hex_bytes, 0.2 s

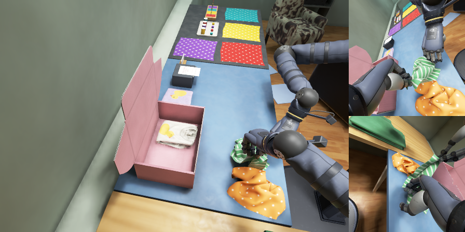R 414 730 493, 0 100 0, -69 0 -73, 34, tips 15 23 124, 21 71 125, 4 71 125, -12 72 121, -28 74 109. L 273 620 402, 0 100 0, 11 0 -99, 0, tips 15 -39 126, 22 -53 126, 5 -51 127, -13 -47 122, -28 -49 110. Base. Camera 1588, 0 73 68, 100 1 0

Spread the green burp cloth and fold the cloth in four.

80C83281480080082CA55800800800800800800800800800800800800800800800800800800800800800FFF800800800800800800800800800800800800800800800800800800
